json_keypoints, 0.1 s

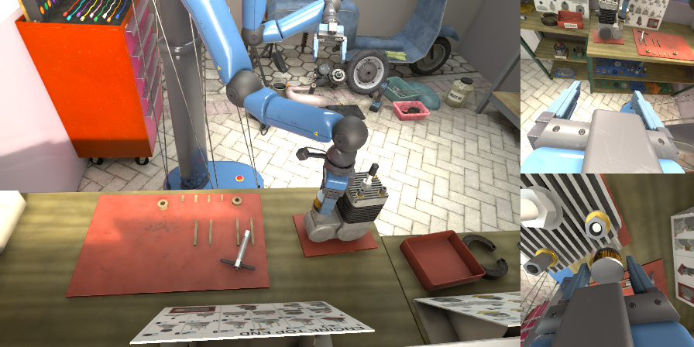R 595 -383 173, 0 0 -100, 28 -96 0, 68. L 408 189 278, 33 -77 -54, -92 -39 0, 94. Base. Camera 612 -946 803, -24 65 -72, 90 43 8
{"right": {"points": [594.5, -383.3, 292.7, 582.5, -340.7, 172.8, 607.2, -425.2, 172.7]}, "left": {"points": [368.2, 282.0, 343.0, 355.2, 167.1, 277.6, 460.1, 211.6, 277.8]}, "base": [0.0, 0.0, 0.000]}

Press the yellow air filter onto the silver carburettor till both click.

{"right": {"points": [593.3, -383.0, 308.4, 581.3, -340.4, 188.5, 606.0, -424.9, 188.3]}, "left": {"points": [368.0, 282.2, 342.8, 355.0, 167.3, 277.5, 459.9, 211.8, 277.7]}}
